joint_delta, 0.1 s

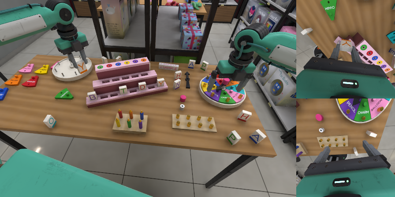R joints 95 32 -92 92 -86 91 -139, 627 -138 985, 0 -1 -100, 32 -95 0, 110. L joints 111 70 -108 94 97 -92 89, 569 493 1012, -1 1 -100, 91 -41 -1, 37. Torso joints 601. Base. Camera 131 26 1391, 64 21 -74, 31 -95 0

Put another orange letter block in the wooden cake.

L485440518486511504485491 B500500500
